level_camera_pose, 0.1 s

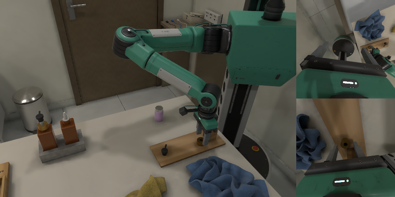R 216 693 668, 0 100 0, -25 0 97, 52. L 495 367 479, 0 100 0, -99 0 14, 110. Base. Camera 740, 0 60 80, 100 1 0
R554673417500600500475500597052 L624592370500600500401500514110 B500500500

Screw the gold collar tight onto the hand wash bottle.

R554678417500600500475500597053
